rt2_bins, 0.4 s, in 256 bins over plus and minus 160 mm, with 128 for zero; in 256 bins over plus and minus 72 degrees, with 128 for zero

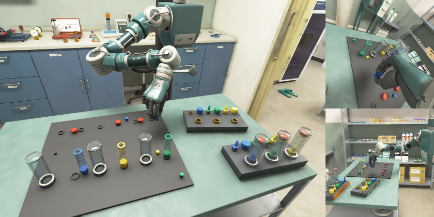R 475 -323 102, 3 -4 -100, 58 -81 5, 11, tips 15 35 124, 23 62 125, 6 60 125, -10 43 56, -22 42 51. Base. Camera 952 -562 501, -72 39 -57, 45 89 4

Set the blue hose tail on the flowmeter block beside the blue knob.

0 124 187 131 128 128 127 255 128 128 128 128 128 128 128 128 128 128 128 128 128 128 128 128 128 128
